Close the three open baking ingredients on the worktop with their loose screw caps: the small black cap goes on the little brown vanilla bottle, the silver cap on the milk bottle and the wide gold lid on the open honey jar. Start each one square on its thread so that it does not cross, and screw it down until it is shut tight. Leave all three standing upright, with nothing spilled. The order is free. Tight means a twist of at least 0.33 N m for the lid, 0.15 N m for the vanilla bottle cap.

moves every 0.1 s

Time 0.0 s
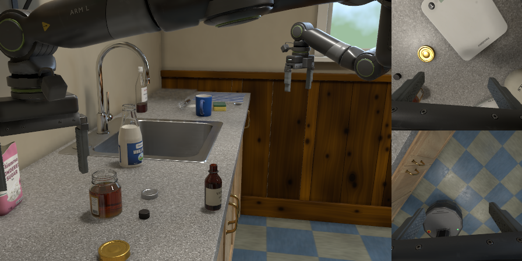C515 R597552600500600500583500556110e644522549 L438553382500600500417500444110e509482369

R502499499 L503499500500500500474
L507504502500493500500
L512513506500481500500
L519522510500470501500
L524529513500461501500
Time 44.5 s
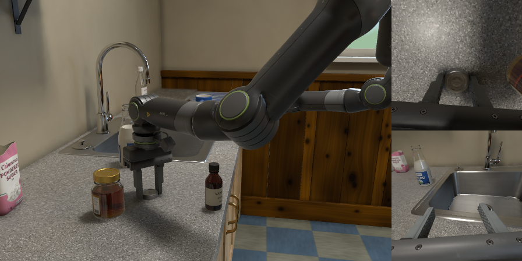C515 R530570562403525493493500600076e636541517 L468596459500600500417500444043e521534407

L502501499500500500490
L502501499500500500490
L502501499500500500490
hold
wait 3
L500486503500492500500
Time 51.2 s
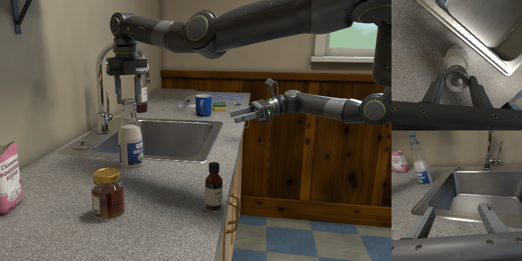C515 R530570562403525493493500600076e637553515 L448548514500600500592500538042e506498467

L504500497
L504501498
L504501498
L504501498
L504501498
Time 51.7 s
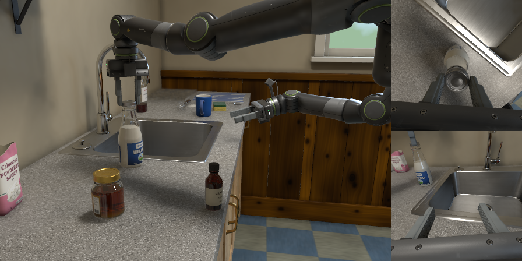C515 R530570562403525493493500600076e637553515 L448549514500600500592500538042e506499467

hold
hold
hold
R489493498500500500532 L503503498
R477487498 L503506498500502500500
R473485498 L504505498500511500500
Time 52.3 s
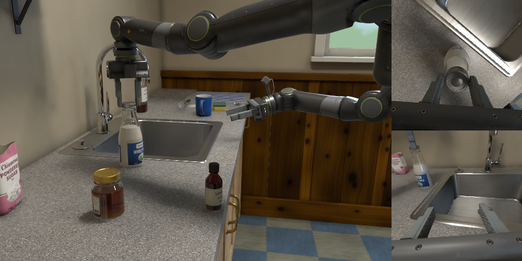C515 R525568562403525493492500600080e633550516 L448550514500600500593500537042e506498468

R477488498 L504505498500523500500
R487493499 L504505498500538500500
L504505498500549500500
R501499500 L504505498500554500500
L504505499500555500500
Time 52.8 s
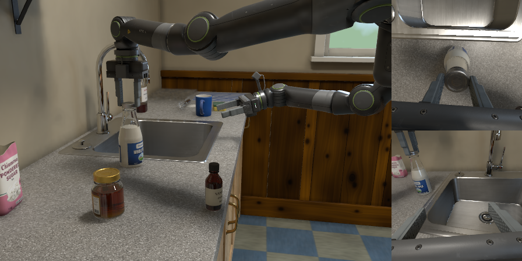C515 R518565562403525493493500600108e628546518 L448550514500600501594501466042e506499467

L504505499499555500500
L504505499500555500500
L504505498500555500500
L504505498500555500500
L504505498500556500500
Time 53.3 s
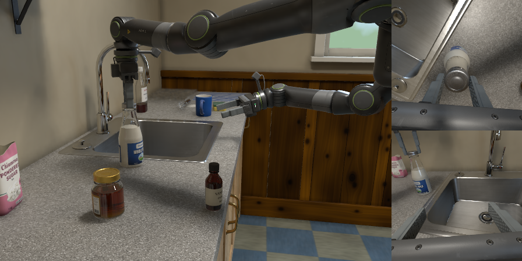C515 R518565562403525493493500600108e628546518 L448551514500600501519501402042e506498468

L504505498500556500500
L504505498500555500500
L504505498500555500500
L505505498500555500500
L505505498500555501500
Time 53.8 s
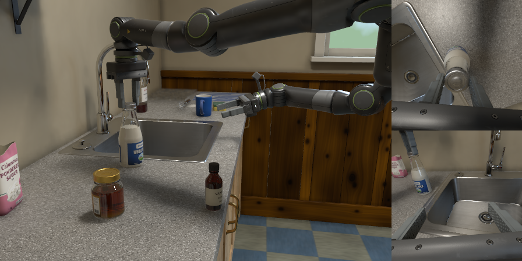C515 R518565562403525493493500600108e628546518 L448551514500600500425501433042e506497468

L504505498500555500500
L504505498500555500500
L504505498500556501500
L504505498500556500500
L504505497500555500500
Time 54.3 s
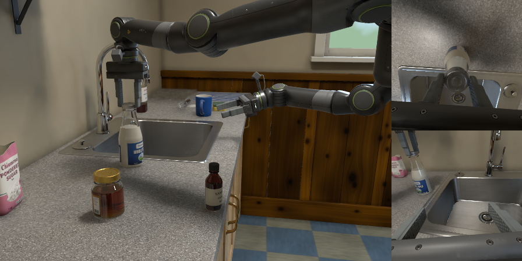C515 R518565562403525493493500600108e628546518 L448551514500600500405501531042e506497468

L504505497500555500500
L504505497500555500500
L504505498500553500500
L503505498500544500500
L503505498500531500500
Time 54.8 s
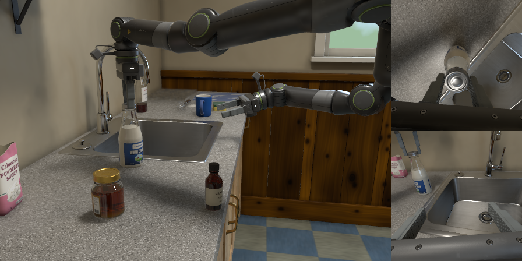C515 R518565562403525493493500600108e628546518 L448551514500600500470500595042e506497469

L504505497500517500500
hold
hold
hold
L507492500
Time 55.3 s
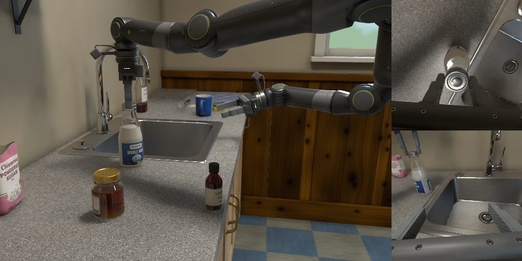C515 R518565562403525493493500600108e628546518 L448551514500600500484500599042e506498468

R502499499501500500500 L513481504500500500500
L526476515501498500500
L540479524501496501500
L547484530500496500500
L546487532500496500500
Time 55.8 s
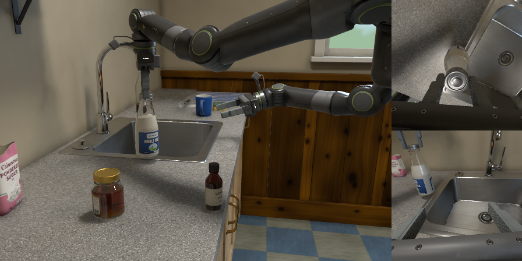C515 R518565562403525493493499600108e628547518 L462544524500600499480501598042e511506471

L545490532501496500500
L544493530502496501500
R500498498 L543493530503496502500
L543492531503496502500
L545492531503496501500
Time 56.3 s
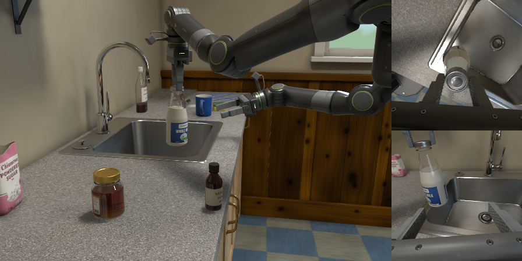C515 R518565562403525493493499600108e628546518 L485542542498600503472497596042e523512481

R502498499 L545492531501496500500
R494501498 L544492530499496499500
R483503497 L542492527497496498500
R477505496 L534494521497497498500
R477505497 L525495515499498499500
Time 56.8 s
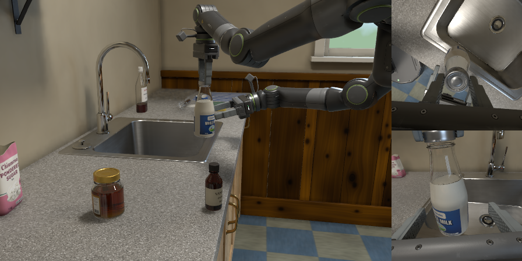C515 R511567561403525493492500600108e622541521 L507540559500600500465500594042e535506493

R481504497 L513495507
R486502496500500500460 L505495500
R494500496500500500460
R501498497500500500460
hold
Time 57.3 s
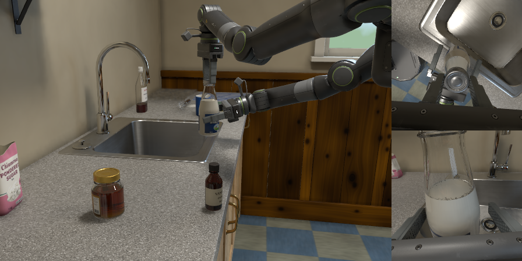C515 R503569561403525493492500600104e614528527 L510539561500600500464500593042e537505495

R506496497500500500460
R506496497500500500460
R506496497500500500460
R506496497500500500490
R505496497500500500490
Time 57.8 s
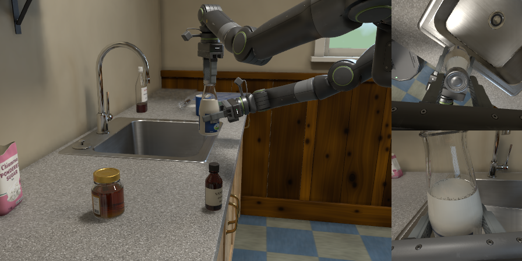C515 R503569561403525493492500600069e614528526 L510539561500600501465499594042e537505495

R505496497500500500490
hold
hold
hold
hold
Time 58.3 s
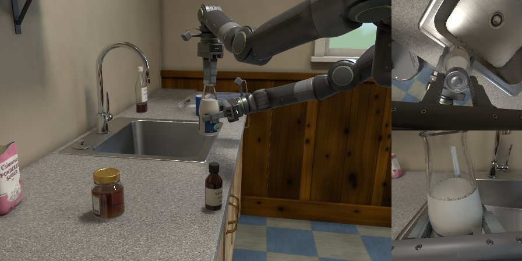C515 R503569561403525492492500600069e614528527 L510539561500600501464499593042e537505495

hold
L503498497499512500500
L502499497499524500500
L502499497498529500500
L502498496499530501500
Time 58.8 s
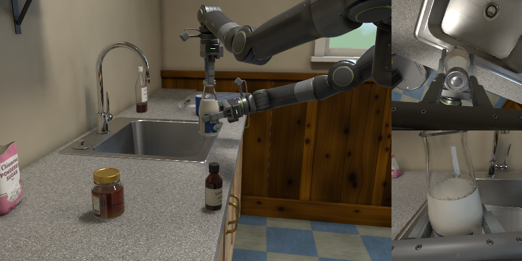C515 R503570561403525494494500600069e614529526 L510540561500600501490499600042e537505495

L503498496499531501500
L503498496499530500500
L504498497499521499500
hold
L504498497499504500500
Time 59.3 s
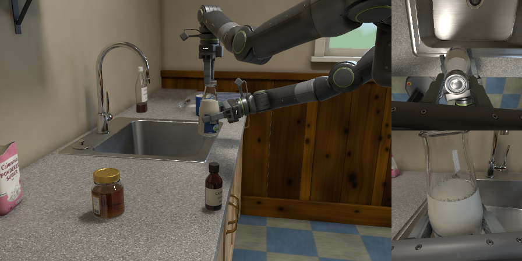C515 R503570561403525495494498600069e614529525 L509540561500600501526500596043e537505495

hold
hold
R506494497498498499518
L503498496
R505494496498498500500
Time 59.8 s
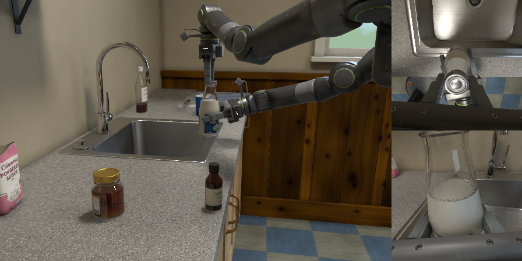C515 R503570561403525495495498600073e614530525 L509540561500600500527500596042e537505495

hold
hold
hold
R507496496500499500521 L501495498
R516493497 L493496495
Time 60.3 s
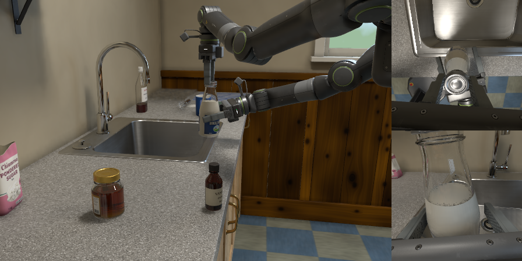C515 R503569561403525493492500600101e614529526 L509540561500600500529500596042e537505495

R525491498 L483496492500499500500
R530491499 L476497487500497500500
R531490499 L469497477501495501500
R529491499 L462500465500493501500
R518493499 L458501460500491500500
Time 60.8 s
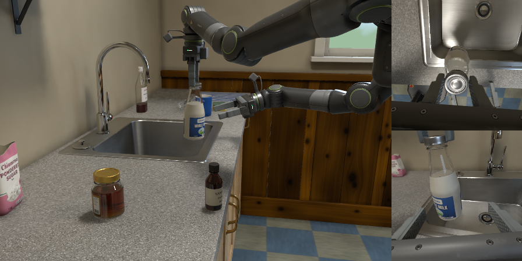C515 R517566562404525493492500600108e627546518 L494541552500600500522500598042e528506488

R506496498500500500500 L458501460500490500500
L460501460500491500500
L460500460500491500500
L461499461500491501500
L461499461500491501500
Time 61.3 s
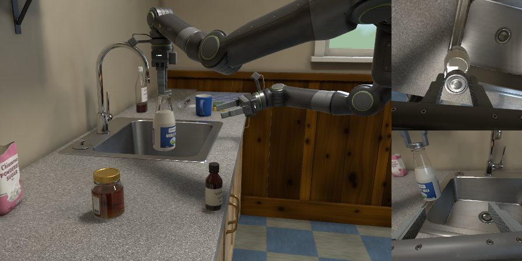C515 R518565562404526493492500600108e628547518 L470544530500600500504500600042e514509474

L462500461500491500500
L463502463500491500500
L471506470499493501500
L481509479500495501500
R503498500 L493510490
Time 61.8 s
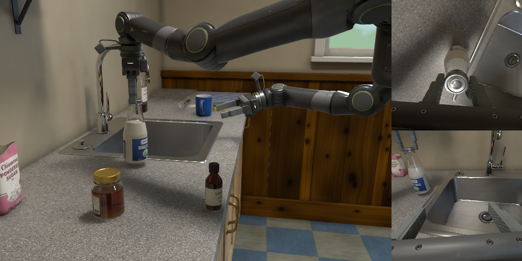C515 R518565562404525493492500600108e628547518 L451548513500600500490500599042e506505464

L501508497
L505503499
L505502498500500500516
hold
hold
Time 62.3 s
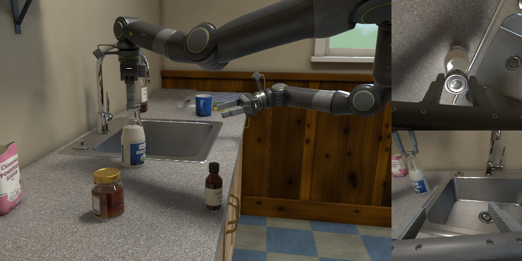C515 R519565562404525493492500600108e628546518 L450551513499600500489500599042e506505464

hold
hold
hold
hold
hold
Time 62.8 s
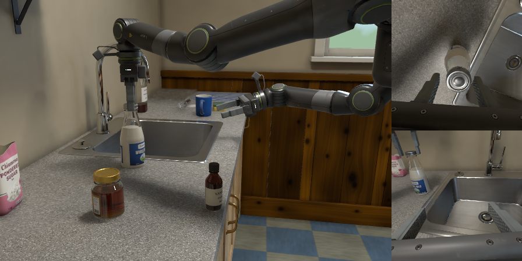C515 R518565562404525493492500600108e628546518 L450552513500600500490500599058e506505464

hold
hold
hold
L503498499
L502498499
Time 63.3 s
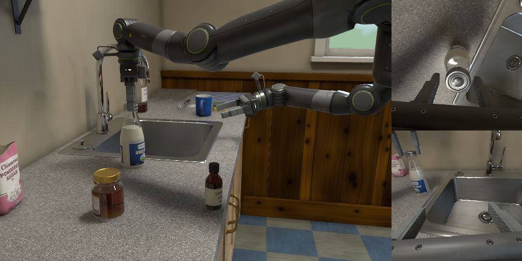C515 R518565562404525493492500600108e628546518 L450552512500600500489500599058e506505464

hold
hold
hold
hold
L503488498500500500540
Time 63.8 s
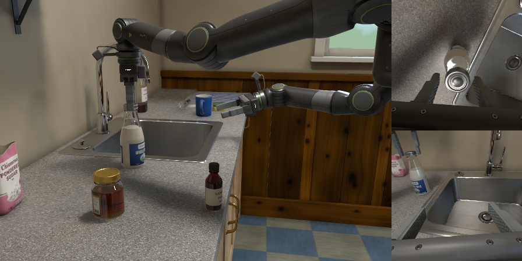C515 R518565562404525493492500600108e628546518 L450552513500600500490500599058e506505464

L503477498500500500540
L503468499500500500540
L503466499500500500540
L503470499500500500538
L503478499
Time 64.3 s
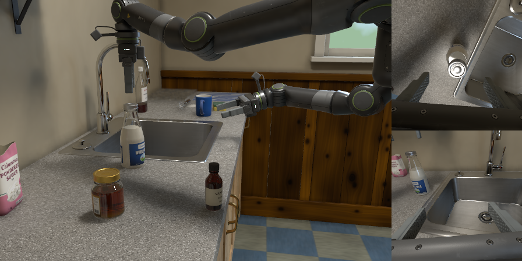C515 R518565562404525493492500600108e628546518 L450537513500600500490500599098e504499465

L503488498
L503495498
hold
hold
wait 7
L503498499
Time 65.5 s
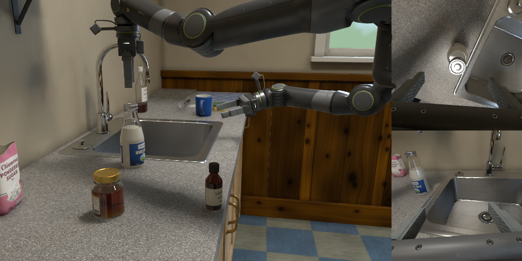C515 R518565562404525493492500600108e628546518 L450534512500600500490500599110e504497465

hold
hold
hold
hold
hold
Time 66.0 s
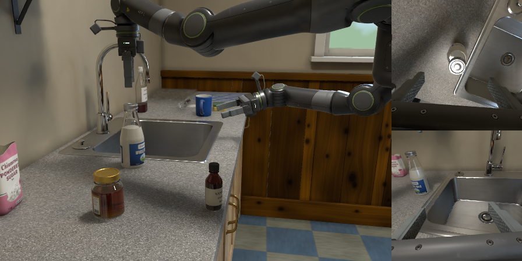C515 R518565562404525493492500600108e628546518 L450534513500600500490500599110e504497465

done
